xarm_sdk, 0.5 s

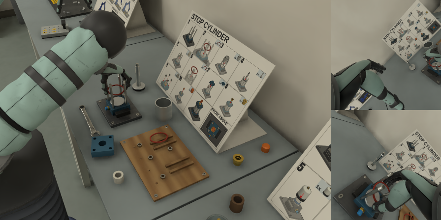R 463 101 94, 0 2 -100, 100 7 0, 53, tips 13 6 104, 20 71 105, 5 72 105. L 415 277 313, 0 0 -100, -100 0 0, 81, tips 13 10 103, 18 -89 104, 3 -90 105. Camera 221 -711 687, 36 68 -64, 88 -47 0
right.set_servo_cartesian([463.3, 100.8, 94.0, -179.8, -1.0, 93.8])
right.set_gripper_position(554)
right.move_thumb(13.0, 6.4, 104.5)
right.move_index(20.0, 71.4, 105.3)
right.move_middle(5.1, 71.7, 105.4)
left.set_servo_cartesian([415.2, 277.2, 313.2, 179.9, -0.1, -89.9])
left.set_gripper_position(850)
left.move_thumb(12.7, 10.4, 103.3)
left.move_index(17.8, -89.1, 104.3)
left.move_middle(3.4, -89.5, 105.2)

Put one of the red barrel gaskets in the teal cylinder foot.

right.set_servo_cartesian([462.6, 101.3, 53.3, -179.8, -1.1, 93.8])
right.set_gripper_position(398)
right.move_thumb(13.1, 9.9, 104.5)
right.move_index(19.9, 70.4, 105.3)
right.move_middle(5.1, 70.5, 105.3)
left.set_servo_cartesian([414.8, 277.3, 313.2, 179.9, -0.1, -89.9])
